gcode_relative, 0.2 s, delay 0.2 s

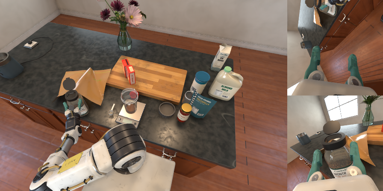R 511 -386 180, 58 -82 -1, -82 -58 -1, 72. L 520 17 354, 24 -64 -73, -34 65 -68, 72. Camera -33 -69 917, 18 -55 -81, -95 -32 0

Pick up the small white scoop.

T1 G91 G1 X-14.0 Y-6.8 Z26.4 A0.2 B7.2 C-2.9 S32.0
T2 G91 G1 X0.1 Y0.3 Z0.0
